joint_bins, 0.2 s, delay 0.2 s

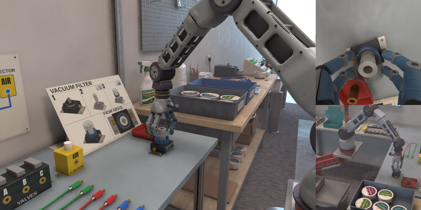R joints 21 40 94 1 46 -93, 836 -212 78, 1 1 -100, 31 95 1, 52, tips 19 -34 147, 18 34 146, -18 35 147, -18 -34 146. Torso joints 432. Camera 387 584 451, 49 -83 -27, -86 -50 -1

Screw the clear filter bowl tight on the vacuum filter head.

128 129 127 127 130 46 106 128 128 128 128 128 128 128 128 128 128 128 128 128
